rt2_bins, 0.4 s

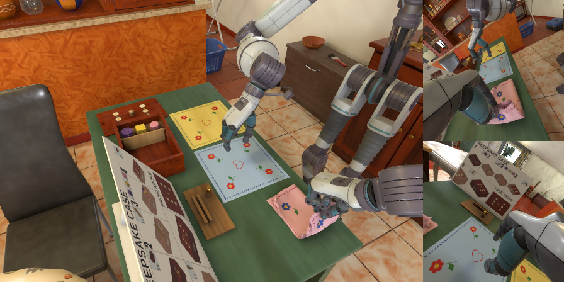R 599 -114 93, 1 1 -100, 100 -4 0, 33, tips 21 21 153, 21 95 154, 9 54 93. L 596 218 95, 0 -2 -100, -10 99 -2, 0, tips 22 -47 153, 25 -66 154, 9 -56 79. Base. Camera 1061 368 695, -44 -60 -67, -81 59 0

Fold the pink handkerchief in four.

0 128 128 128 128 128 128 184 128 128 128 128 128 128 128 128 128 118 64 122 185 132 116 255 128 128 128 128 128 128 128 128 128 128 128 128
